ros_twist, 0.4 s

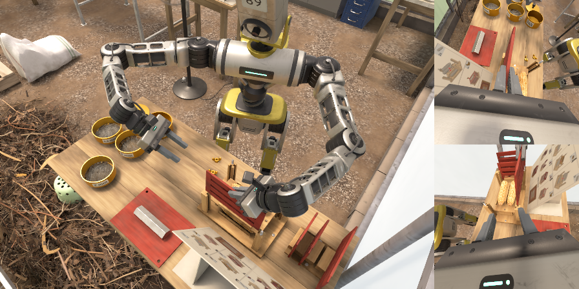R 425 -177 290, 8 82 -57, 100 -10 0, 48. L 516 20 281, -31 -67 -68, -91 42 0, 6. Base. Camera 916 61 1012, -60 -14 -79, -25 97 1

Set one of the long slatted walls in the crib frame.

right_twist: {linear: {x: 0.000, y: 0.000, z: 0.000}, angular: {x: 0.00, y: 0.00, z: 0.00}}
right_gripper: {position: 0.048}
left_twist: {linear: {x: 0.007, y: 0.016, z: -0.048}, angular: {x: 0.00, y: 0.00, z: 0.00}}
left_gripper: {position: 0.000}
cmd_vel: {linear: {x: 0.000, y: 0.000}, angular: {z: 0.000}}
